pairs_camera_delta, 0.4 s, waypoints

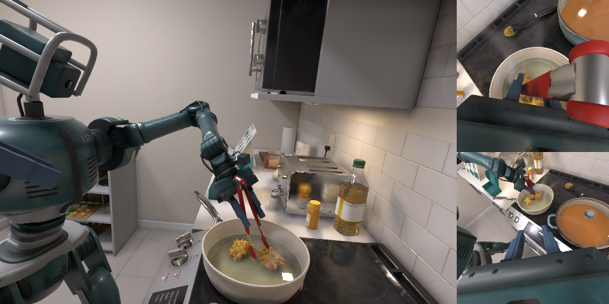R -216 23 272, 51 49 71, 73 20 -66, 36. L 63 167 595, 49 85 -21, -83 37 -42, 36. Base. Camera 470, 6 -97 -24

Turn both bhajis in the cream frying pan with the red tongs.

R: position x=+0 y=+0 z=+0 | L: position x=-15 y=-25 z=-22 rotation rx=+1.5 ry=+1.0 rz=-3.8 grip=-11 | base forward=+0 left=+0 turn_left=+0.0
